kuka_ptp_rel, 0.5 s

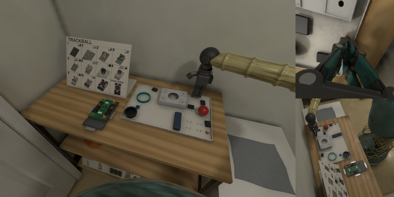R joints 96 35 81 98 94 84 -27, 771 -84 835, 1 0 -100, 100 -1 1, 4. Torso joints 519. Base. Camera 129 23 1370, 68 20 -70, 29 -96 0

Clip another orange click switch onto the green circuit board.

PTP_REL {A1 1.56, A2 -0.33, A3 1.38, A4 0.01, A5 1.59, A6 2.06, A7 0.34}
GRIP(0.2)
SET_torso({t1 -3.4})
